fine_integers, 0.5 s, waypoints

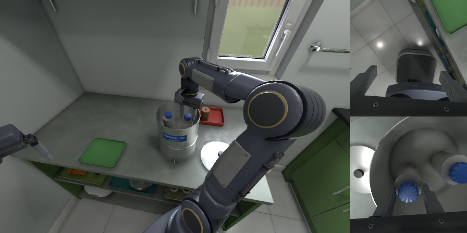R 338 -416 235, 0 0 -100, 93 36 0, 44. L 429 121 312, 0 0 -100, 0 -100 0, 110. Base. Head -43 42. Camera 33 -57 653, 55 -50 -67, -68 -74 0
33766,-41559,23519,-17730,-25901,9,4393,42877,12127,31160,-31404,4,40,11000,0,0,0,-7443,7322

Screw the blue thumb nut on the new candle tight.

33666,-41575,23537,-17796,-25859,7,2492,42873,12167,31162,-31409,4,26,11000,9,-13,5,-7434,7321
